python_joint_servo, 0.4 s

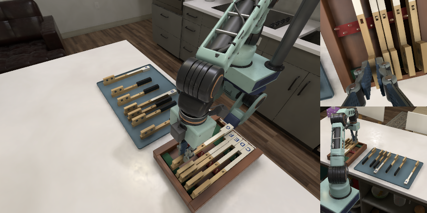R joints -34 47 -13 66 10 69 19, 580 284 97, -1 0 -100, -5 100 0, 11. Torso joints 355. Base. Camera 770 459 562, -35 -60 -72, -86 51 -1
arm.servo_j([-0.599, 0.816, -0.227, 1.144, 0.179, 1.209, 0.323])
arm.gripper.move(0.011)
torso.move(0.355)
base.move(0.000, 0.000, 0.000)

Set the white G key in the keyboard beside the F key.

arm.servo_j([-0.597, 0.830, -0.223, 1.161, 0.182, 1.178, 0.321])
arm.gripper.move(0.000)
